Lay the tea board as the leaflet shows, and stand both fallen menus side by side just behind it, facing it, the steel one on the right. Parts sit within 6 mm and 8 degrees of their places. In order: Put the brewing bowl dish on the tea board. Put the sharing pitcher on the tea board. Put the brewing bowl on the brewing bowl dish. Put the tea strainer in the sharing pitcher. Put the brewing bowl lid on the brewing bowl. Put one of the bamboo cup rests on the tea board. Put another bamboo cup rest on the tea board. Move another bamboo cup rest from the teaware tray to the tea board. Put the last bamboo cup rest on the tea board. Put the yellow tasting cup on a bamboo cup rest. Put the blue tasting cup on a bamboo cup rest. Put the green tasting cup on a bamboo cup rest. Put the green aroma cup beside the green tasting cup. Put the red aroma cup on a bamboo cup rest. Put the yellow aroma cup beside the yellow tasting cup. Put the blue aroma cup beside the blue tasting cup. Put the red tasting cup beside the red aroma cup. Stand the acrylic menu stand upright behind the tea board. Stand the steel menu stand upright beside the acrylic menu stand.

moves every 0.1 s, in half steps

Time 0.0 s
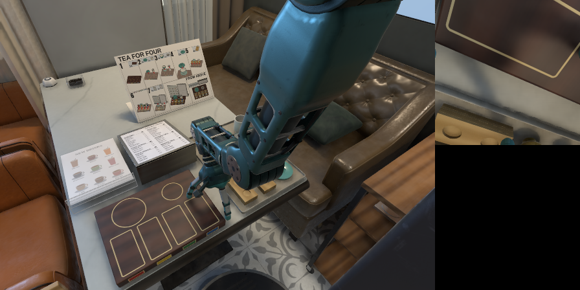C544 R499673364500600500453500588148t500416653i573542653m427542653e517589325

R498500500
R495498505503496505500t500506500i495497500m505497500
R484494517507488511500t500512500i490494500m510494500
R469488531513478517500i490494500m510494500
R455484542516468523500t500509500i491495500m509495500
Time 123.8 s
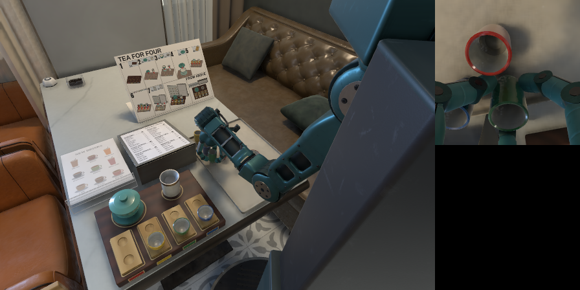C544 R498674411500600500478500402027t500479652i519511652m480512652e537629346

R487426472500490500500
R478424454500484500500
R471434435500478500500
R466448422500474498500
R460462415498470499500
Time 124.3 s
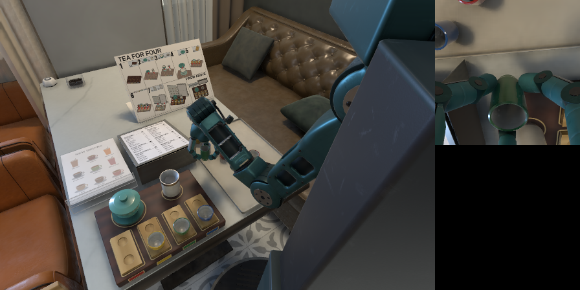C544 R490656395500600501497501400027t500479652i519511652m480512652e536630342

R458474414498468500500
R459484409498468500500
R459490409498468500500
R456494408498466500500
R456498408498466500500
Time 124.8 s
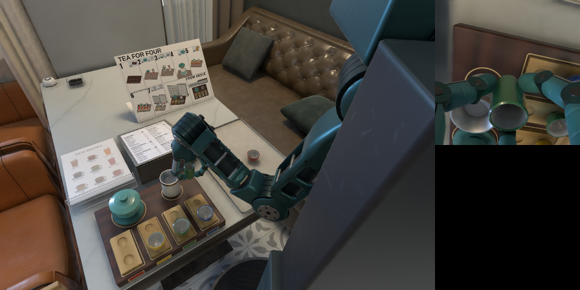C544 R479653370500600501528501404027t500479652i519511652m480512652e535631333

R459506409498468500500
R459516411498470500500
R461532419498472500500
R468548432500476500500
R482552459500484500500
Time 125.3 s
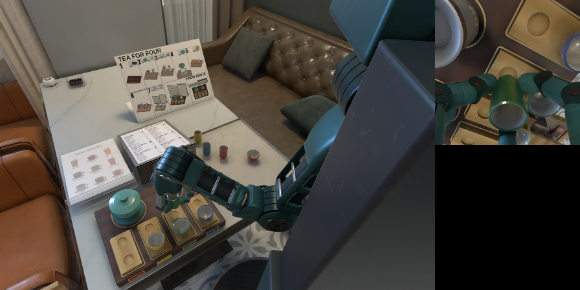C544 R469661349501600501552501414027t500479652i519511652m480512652e536632327

R492546484
R499526496
hold
hold
R500500500
R500502500498500500500
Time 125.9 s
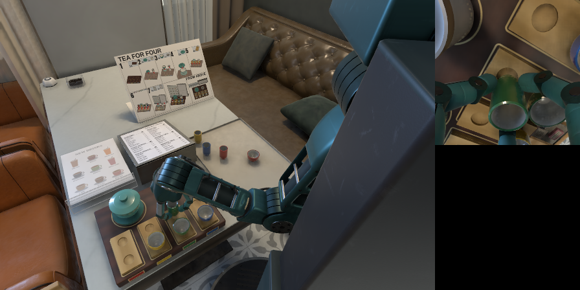C544 R468666348500600501553500415027t500479652i519511652m480512652e538633326

R500510502t500508497i488495495m511494495
R500518502
R500520500
R498518500t500506498i491496496m509496497
R500510500t500502499i497499499m503499499
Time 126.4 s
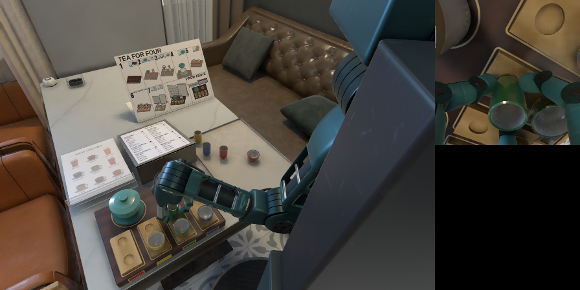C544 R468670348500600500553500415028t500479652i519511652m480512652e540633326

Rt500499500i501500500m499500500
R500502500t500499500i501501500m499501500
Rt500498500i502501500m498501500
Rt500498500i502501500m498501500
Rt500497500i503502500m497502500
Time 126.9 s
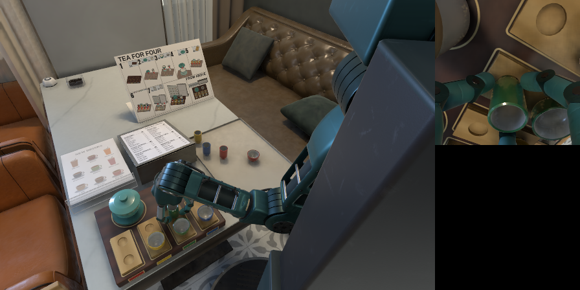C544 R468670348500600500553500415034t500475653i522512652m477513652e540633326

Rt500497500m498501500
Rm499500500
Rt500498500
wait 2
R500482500t500499500i501501500
R500462500
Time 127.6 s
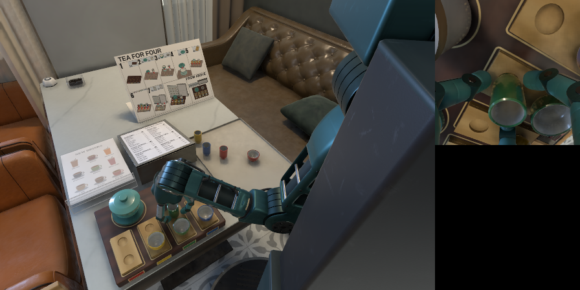C544 R468668348500600500553500415039t500472653i524514653m476514652e539633326

R500446500
R503438505
R518440531500510500500
R534450560500522500500
R547472579500530498500
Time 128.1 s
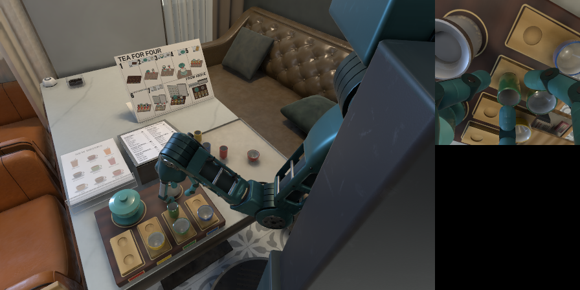C544 R472654354499600500546500411040t500472653i524514653m476514652e535632328

R552490590500532498500
R554500594500532498500
R554500592502532500500
R554500592502534500500
R553500594502534500500
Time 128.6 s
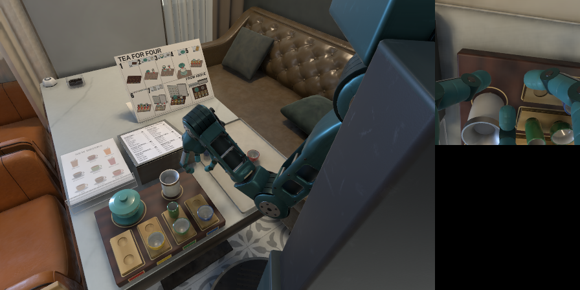C544 R488653382499600499513499401040t500472653i524514653m476514652e537632335

R553502594502534500500
R553502594501534498500
R552508592501532498500
R552514592502532500500
R551526588502532500500
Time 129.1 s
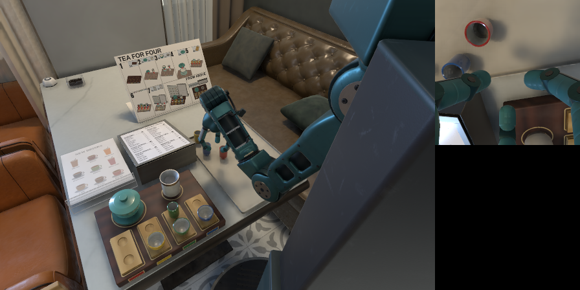C544 R502655407500600499482499402040t500472653i524514653m476514652e537629346

R547536581502530500500
R533546556502520500500
R516550529502510500500
R505532511
hold
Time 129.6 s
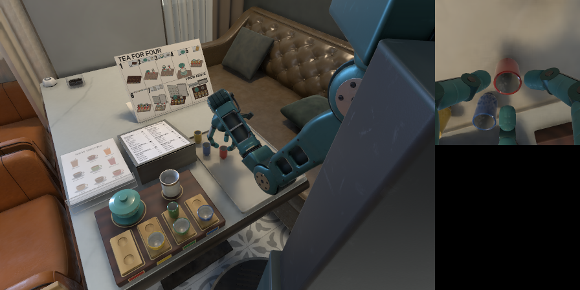C544 R509665418500600499469499405040t500472653i524514653m476514652e539628350

R500500498502500500500
hold
R500504500
R500516500
R500530500
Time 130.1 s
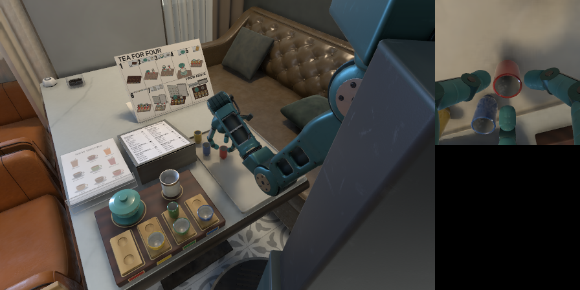C544 R509667418500600500469500405040t500472653i524514653m476514652e539629350

R498542500
R500546500
R500540500
R500530500
R500516498
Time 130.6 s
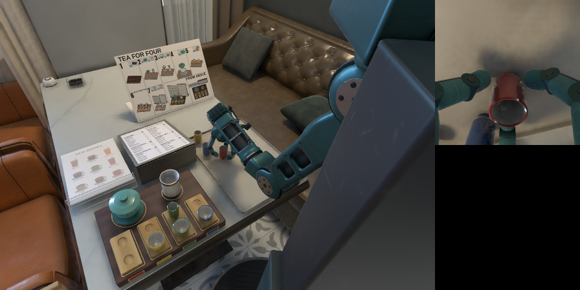C544 R508677418500600500469500405040t500472653i524514653m476514652e540629348

hold
hold
Rt500503500i497498500m502499500
Rt500509500i493496500m507496500
Rt500502499i497498499m503499499
Rt500506498i493496497m507496497
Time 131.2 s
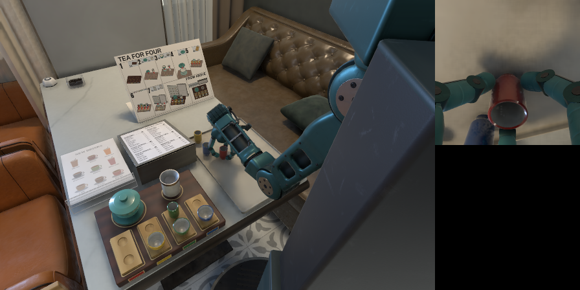C544 R508678418500600500469500405031t500477653i521512653m479512653e540630348

Rt500508496i489494495m511494495
Rt500509497i489494495m511493495
hold
Rm510494496
hold
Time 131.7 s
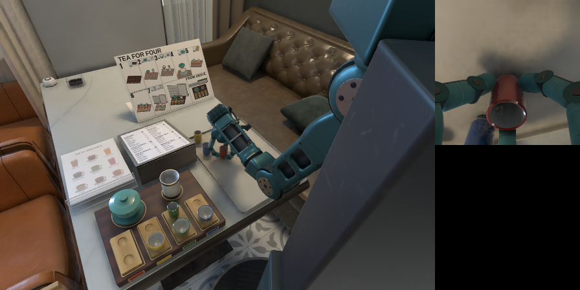C544 R508678418500600500469500405028t500478652i519511651m481511651e541630347

hold
R497470497
R491440490500496500500
R477426473500490500500
R465426457500484500500
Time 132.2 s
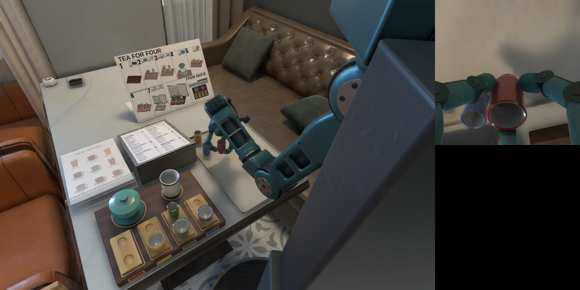C544 R505665414500600501474500403028t500478652i519511651m481511652e539629347

R454434441500478500500
R446446433498474499500
R440460426498472499500
R438468425498470500500
R437476423498470500500
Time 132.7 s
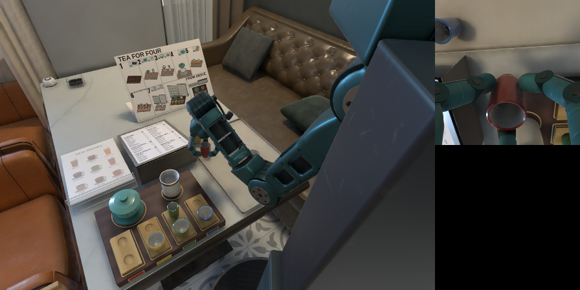C544 R490653395500600501500501400028t500478652i519511651m481511652e534629343

R437480423498470500500
R437484421498470500500
R435488422500470500500
R435492422500470500500
R435494422498470500500
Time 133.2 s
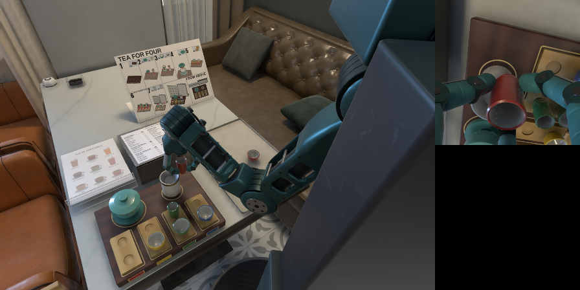C544 R472649373501600501528501404028t500478652i519511651m481511652e528629336

R435496422498470500500
R437498421498468500500
R436500419499468502500
R436502419499470502500
R435504422498470500500
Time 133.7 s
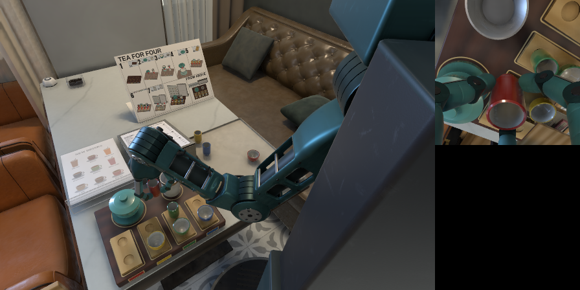C544 R454649351500600500554500416028t500478652i519511651m481511652e520626329

R435510422498470500500
R435516423500470502500
R438524425500470502500
R443538430498472500500
R451550438498476500500
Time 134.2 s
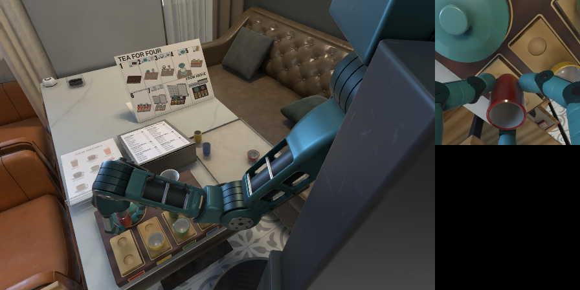C544 R438657331501600500575499434028t500478652i519511651m481511652e512622322

R467558459499484502500
R483554480
R494532493499498502500
R500510498
hold
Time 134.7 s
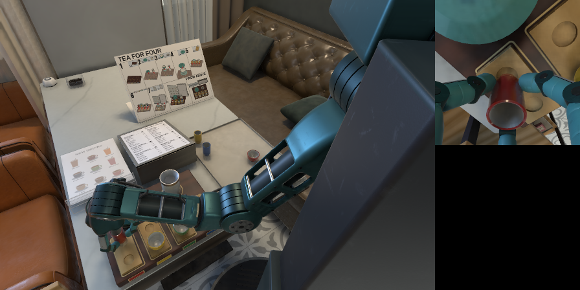C544 R434666326500600500579500438028t500478652i519511651m481511652e512622320

R500500502
R500502502
R500510502
R500518500
R500520500
